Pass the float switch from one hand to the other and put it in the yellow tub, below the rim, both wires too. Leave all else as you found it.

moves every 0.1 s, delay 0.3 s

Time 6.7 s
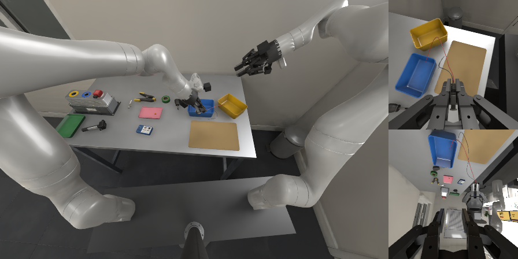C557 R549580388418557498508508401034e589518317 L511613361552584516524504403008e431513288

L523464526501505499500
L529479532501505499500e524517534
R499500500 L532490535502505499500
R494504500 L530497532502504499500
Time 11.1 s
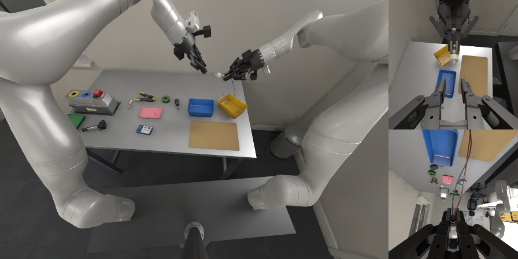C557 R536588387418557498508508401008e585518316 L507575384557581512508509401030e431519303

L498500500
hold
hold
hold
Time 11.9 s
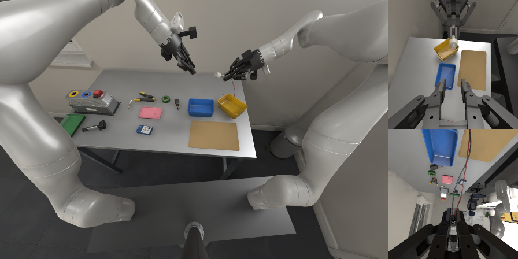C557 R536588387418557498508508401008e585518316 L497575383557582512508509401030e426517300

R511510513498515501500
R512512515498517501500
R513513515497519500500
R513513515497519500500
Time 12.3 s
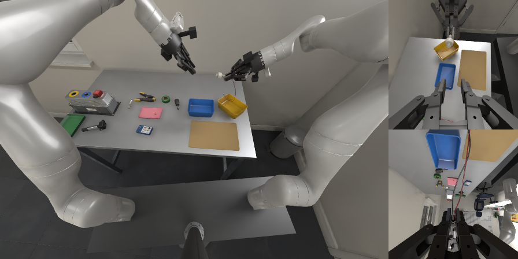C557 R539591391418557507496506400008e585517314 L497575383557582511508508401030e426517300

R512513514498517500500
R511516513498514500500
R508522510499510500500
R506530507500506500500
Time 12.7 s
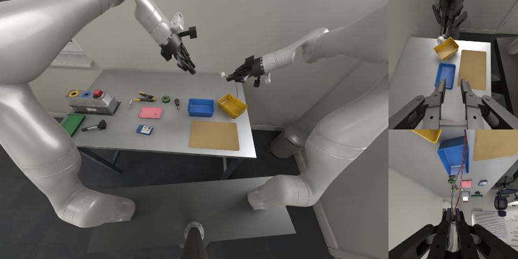C557 R544597397422557527469502405008e584515310 L497575383557582511508508401030e426517300

R505533505500502500500
R505533505
R505532505499500499500
R507532507499500498500
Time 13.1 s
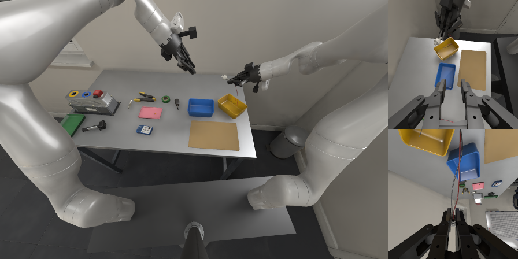C557 R548607402427557537454500411008e584516311 L497575383557582511508509401030e426517300

R509530510499500497500
R511529511498500497500
R512529511498501495500e497514521
R512529511497501493500
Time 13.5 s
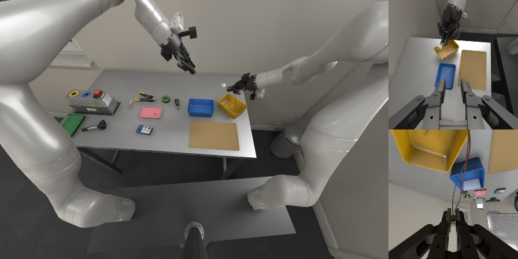C557 R551621405428559537454500411008e587521322 L497575383557582512508509401030e426517300

R506527507495500490500
R505524502493500487500
R503523500492500485500
R504524500492500483500
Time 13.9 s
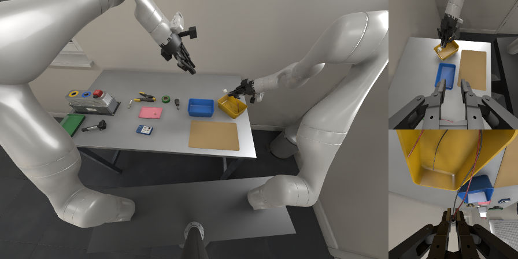C557 R556634410432565535454500411008e586527331 L497575383557582512508509401030e426517300

R503523499491500483500
R503521499492500484500
R502520500493500486500
R502519499494500488500
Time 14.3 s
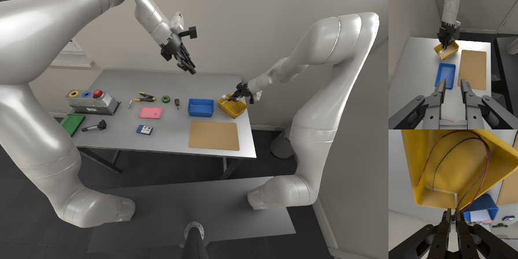C557 R558645410448581526454500411008e577529334 L497575383557582512508509401030e426517300

R501517499497500492500
R500518500499500496500
R500517500499500499500
R500512500
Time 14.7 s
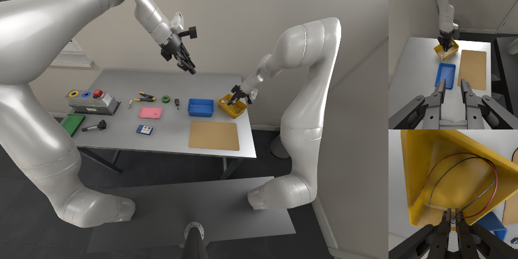C557 R559654410466593517454500411008e565533337 L497575383557582511508508401030e426517300

R501506500
hold
hold
hold
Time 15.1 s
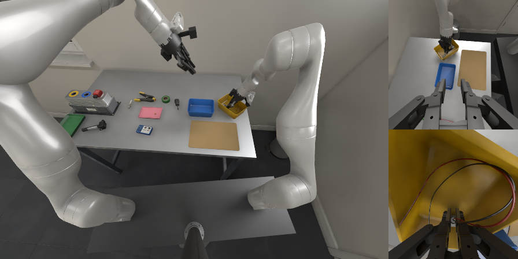C557 R559661410470594516454500411008e563536340 L497575383557582512508509401030e426517300

R500501499500500500512
hold
hold
hold
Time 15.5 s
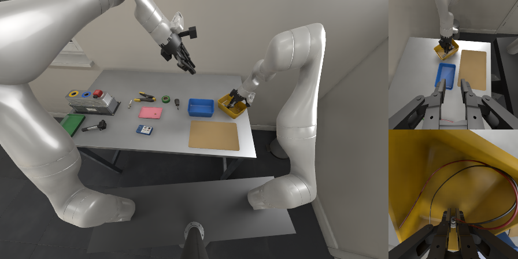C557 R559661410469594516454500411008e563536340 L497575383557582512508509401030e426517300

hold
hold
R500498501
R501491500
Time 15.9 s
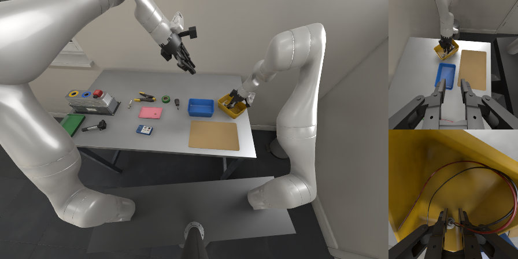C557 R559662410469594516454500411020e563536340 L497575383557582512508509401030e426517300

R503483498
R505473497
R506468497
R506459498
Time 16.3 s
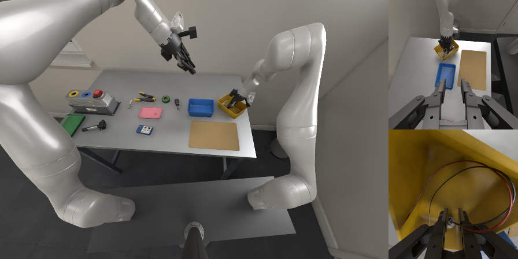C557 R559660410469594516454500411020e563535339 L497575383557582512508509401030e426517300

R506455497
R506454497
R505459497
R504469498
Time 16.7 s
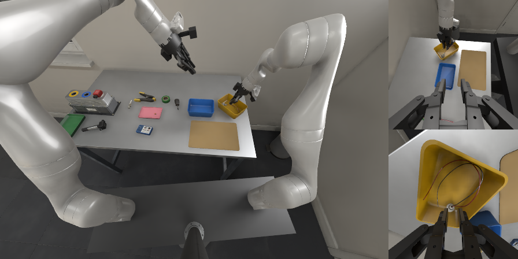C557 R562646408469594516454500411020e565529332 L497575383557582511508508401030e426517300

R502479499
R501491500499500500500
hold
R500501500
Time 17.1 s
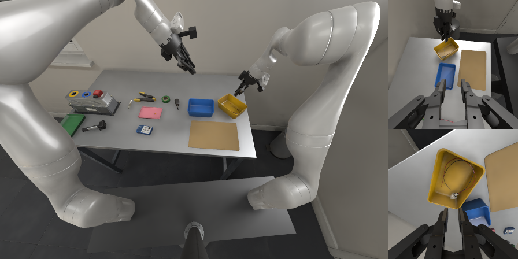C557 R564628407470594517454501411020e566523324 L497575383557582511508509401030e426517300

hold
hold
hold
hold
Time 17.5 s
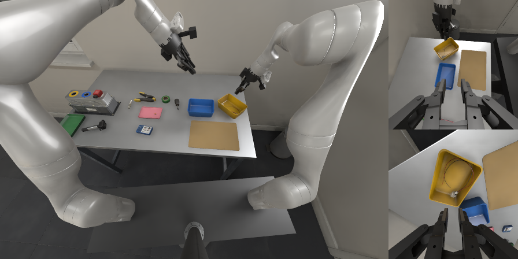C557 R564625407470594516454500411020e566523324 L497575383557582512508509401030e426517300

hold
hold
hold
hold
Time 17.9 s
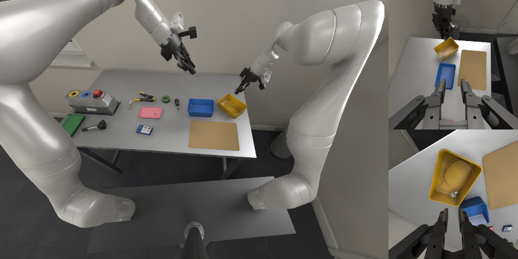C557 R564625407470594516454500411020e566523324 L497575383557582512508509401030e426517300

hold
hold
hold
hold
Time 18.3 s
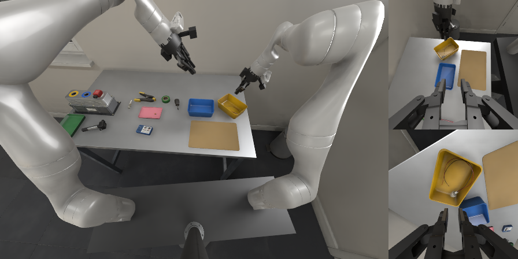C557 R564625407469594516454500411020e566523324 L497575383557582512508509401030e426517300

done
